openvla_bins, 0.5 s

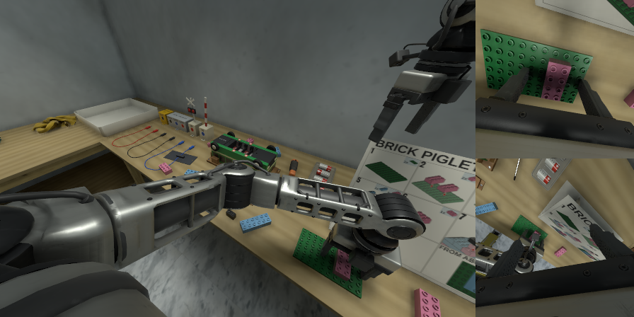R 355 -60 356, 0 79 61, 95 -20 25, 110. L 270 264 404, 0 79 61, 83 34 -44, 82. Base. Head 28 38. Camera 479, 0 -79 -61

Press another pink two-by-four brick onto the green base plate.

128 128 128 128 128 128 255 99 86 119 128 131 130 190 128 128 128 128 128
